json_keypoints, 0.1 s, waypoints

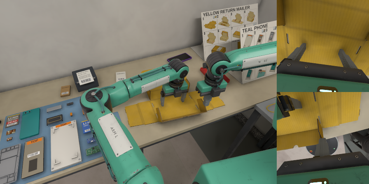R 477 -77 86, -5 0 -100, 4 -100 0, 0. L 579 38 15, 1 0 -100, 4 -100 0, 99. Base. Camera 15 308 687, 70 -12 -70, -20 -98 -3
{"right": {"points": [482.5, -77.0, 205.5, 476.2, -67.5, 85.6, 477.1, -87.5, 85.7]}, "left": {"points": [577.4, 37.5, 134.8, 581.0, -21.8, 14.8, 576.1, 96.9, 14.8]}, "base": [0.0, 0.0, 0.000]}

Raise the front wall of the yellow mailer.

{"right": {"points": [528.4, -75.5, 193.2, 520.1, -65.6, 73.5, 520.9, -85.6, 73.5]}, "left": {"points": [578.0, 38.0, 124.2, 580.5, -21.4, 4.2, 575.9, 97.5, 4.3]}, "base": [0.1, -0.1, 0.000]}
